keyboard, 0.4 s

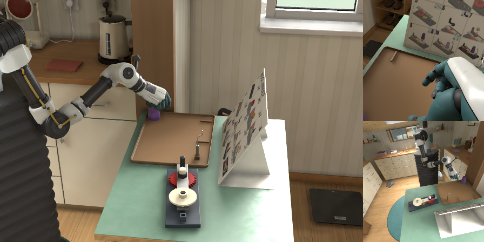R -86 996 1839, 9 91 40, 98 0 -22, 35, tips 15 12 124, 15 81 125, 6 43 74, -10 40 66, -21 39 60. Base. Camera 1130, 0 50 87, 100 0 0

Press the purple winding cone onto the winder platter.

> a16 f4 w84 q16
